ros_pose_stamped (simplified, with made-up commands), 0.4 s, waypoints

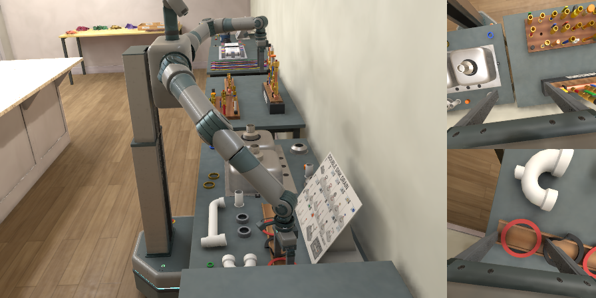R 458 -758 19, 0 0 -100, -14 99 0, 127. L 504 500 428, 0 0 -100, 0 100 0, 128. Base. Camera 275 -1852 984, -1 91 -42, 100 -1 -4
right_pose: {position: {x: 0.4581, y: -0.7578, z: 0.0186}, orientation: {x: 0.071, y: -0.997, z: -0.002, w: 0.000}}
right_gripper: {position: 0.1267}
left_pose: {position: {x: 0.5037, y: 0.5002, z: 0.4283}, orientation: {x: 0.001, y: -1.000, z: 0.000, w: 0.001}}
left_gripper: {position: 0.1280}
base: {forward: 0.0000, left: 0.0000, turn_left: 0.000}

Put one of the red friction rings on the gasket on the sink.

right_pose: {position: {x: 0.4574, y: -0.7588, z: 0.0174}, orientation: {x: 0.071, y: -0.997, z: -0.002, w: 0.001}}
right_gripper: {position: 0.1097}
left_pose: {position: {x: 0.5038, y: 0.5003, z: 0.4284}, orientation: {x: 0.001, y: -1.000, z: 0.000, w: 0.001}}
base: {forward: -0.0001, left: 0.0000, turn_left: 0.000}
